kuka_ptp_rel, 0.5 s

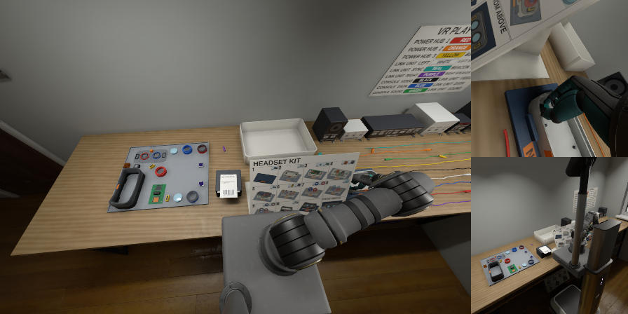R joints 75 66 5 63 33 67 -124, 292 -425 818, 0 -1 -100, 83 55 -1, 3, tips 13 29 104, 14 50 105, 6 38 53. Torso joints 576. Base. Head -5 55. Camera 11 151 1538, 57 -5 -82, -9 -100 0

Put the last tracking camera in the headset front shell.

PTP_REL {A1 0.07, A2 -0.35, A3 0.00, A4 0.16, A5 -0.05, A6 0.19, A7 0.09}
GRIP(7.4)
SET_thumb({thumb_x -1.8, thumb_y -14.6, thumb_z 4.0})
SET_index({index_x -0.9, index_y 14.7, index_z 4.4})
